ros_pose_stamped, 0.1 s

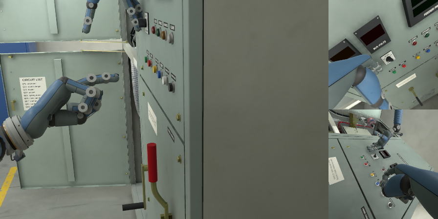R 659 -141 1197, 98 -8 -20, 21 50 84, 0, tips 56 123 151, 51 176 193, 9 64 104, -18 60 95. L 703 262 1388, 0 0 -100, -100 0 0, 154, tips 27 17 196, 37 -167 198, 7 -168 200, -22 -169 194. Camera 636 -1091 1489, 17 94 -30, 98 -19 -3
right_pose: {position: {x: 0.6589, y: -0.1414, z: 1.1972}, orientation: {x: 0.410, y: 0.659, z: 0.291, w: 0.560}}
right_gripper: {position: 0.0000}
right_thumb: {thumb_x: 0.0556, thumb_y: 0.1234, thumb_z: 0.1512}
right_index: {index_x: 0.0505, index_y: 0.1758, index_z: 0.1929}
right_middle: {middle_x: 0.0091, middle_y: 0.0643, middle_z: 0.1035}
right_ring: {ring_x: -0.0180, ring_y: 0.0599, ring_z: 0.0949}
left_pose: {position: {x: 0.7027, y: 0.2623, z: 1.3878}, orientation: {x: 0.707, y: -0.708, z: -0.001, w: 0.001}}
left_gripper: {position: 0.1536}
left_thumb: {thumb_x: 0.0266, thumb_y: 0.0174, thumb_z: 0.1963}
left_index: {index_x: 0.0370, index_y: -0.1671, index_z: 0.1985}
left_middle: {middle_x: 0.0071, middle_y: -0.1680, middle_z: 0.1995}
left_ring: {ring_x: -0.0220, ring_y: -0.1686, ring_z: 0.1937}

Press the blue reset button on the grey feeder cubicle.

right_pose: {position: {x: 0.6448, y: -0.1409, z: 1.1967}, orientation: {x: 0.411, y: 0.657, z: 0.290, w: 0.562}}
right_thumb: {thumb_x: 0.0556, thumb_y: 0.1234, thumb_z: 0.1511}
right_index: {index_x: 0.0505, index_y: 0.1755, index_z: 0.1930}
right_middle: {middle_x: 0.0091, middle_y: 0.0643, middle_z: 0.1034}
right_ring: {ring_x: -0.0181, ring_y: 0.0599, ring_z: 0.0949}
left_pose: {position: {x: 0.7028, y: 0.2623, z: 1.3878}, orientation: {x: 0.707, y: -0.707, z: 0.000, w: 0.000}}
left_thumb: {thumb_x: 0.0266, thumb_y: 0.0173, thumb_z: 0.1964}
left_middle: {middle_x: 0.0071, middle_y: -0.1678, middle_z: 0.1996}
